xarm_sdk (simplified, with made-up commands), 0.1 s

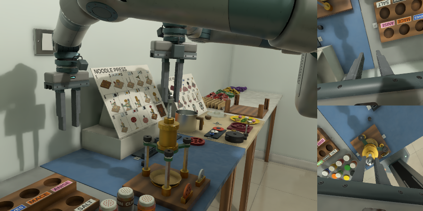R 468 97 298, 0 0 -100, -71 -70 0, 25. L 753 228 194, 0 0 -100, 12 99 0, 38. Base. Camera 151 808 449, 44 -87 -22, -89 -46 5
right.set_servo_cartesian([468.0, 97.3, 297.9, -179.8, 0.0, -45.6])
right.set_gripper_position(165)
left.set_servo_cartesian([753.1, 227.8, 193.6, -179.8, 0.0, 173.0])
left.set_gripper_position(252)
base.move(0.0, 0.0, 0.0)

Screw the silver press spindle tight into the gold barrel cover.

right.set_servo_cartesian([468.0, 97.8, 295.0, -179.9, 0.0, -73.1])
right.set_gripper_position(1)
left.set_servo_cartesian([753.3, 228.0, 193.8, -179.8, -0.1, 173.0])
base.move(-0.1, 0.1, 0.0)
